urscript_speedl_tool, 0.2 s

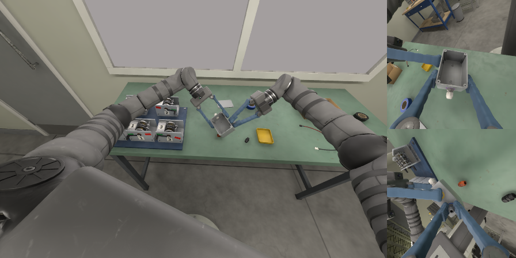R 183 460 418, -77 57 -27, 63 73 -25, 11. L 124 479 451, 63 62 -47, -77 57 -28, 69. Camera 571, 0 77 63, 100 0 0

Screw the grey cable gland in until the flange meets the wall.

speedl(in_tool([-0.003, 0.000, 0.000, 0.02, -0.02, 0.02]), a=5) # right
rq_move(196) # right
speedl(in_tool([0.000, 0.000, 0.000, 0.00, 0.00, 0.00]), a=5) # left
rq_move(133) # left
